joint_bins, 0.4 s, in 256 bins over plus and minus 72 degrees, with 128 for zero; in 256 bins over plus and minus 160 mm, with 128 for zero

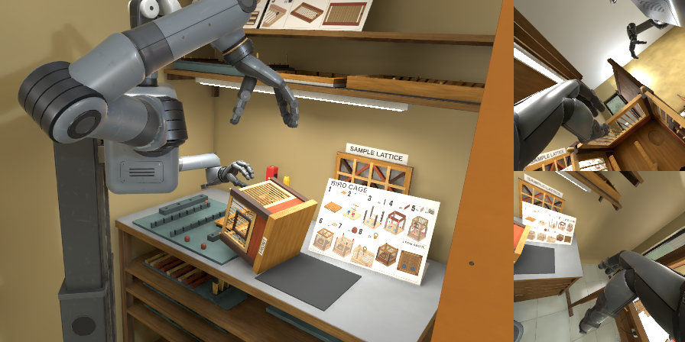R joints 99 138 -52 139 -58 82 -149, 300 -241 1441, 0 0 -100, 100 0 0, 96, tips 17 -13 122, 29 106 123, 6 107 125, -18 107 121. L joints -17 29 28 88 143 -90 -98, 399 349 1104, 54 -79 -29, -9 29 -95, 24, tips 17 -26 123, 25 -67 125, 6 -67 124, -13 -40 67. Torso joints 857. Camera 94 -1092 1588, 22 93 -29, 98 -21 6

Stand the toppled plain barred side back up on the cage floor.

128 128 128 128 128 128 128 255 128 128 128 128 128 128 128 128 128 128 128 128 130 126 124 129 125 131 126 64 128 128 128 128 128 128 128 128 128 128 128 128 128
